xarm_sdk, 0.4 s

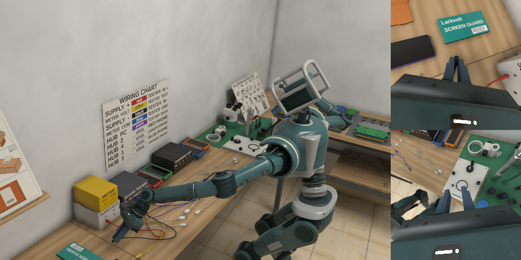R 292 -390 259, 54 39 -74, 59 -81 -1, 26. L 471 752 57, 33 58 -74, 86 -51 -2, 10. Base. Camera -372 1606 1087, 46 -78 -43, -85 -53 4
right.set_servo_cartesian([291.9, -390.3, 258.9, -179.6, -41.9, 35.6])
right.set_gripper_position(201)
left.set_servo_cartesian([470.6, 752.2, 56.8, -178.6, -42.0, 58.3])
left.set_gripper_position(74)
base.move(0.0, 0.0, 0.0)

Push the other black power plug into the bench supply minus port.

right.set_servo_cartesian([291.8, -390.1, 258.9, -179.6, -41.9, 35.6])
left.set_servo_cartesian([491.7, 691.7, 92.4, -179.2, -41.5, 32.4])
left.set_gripper_position(2)
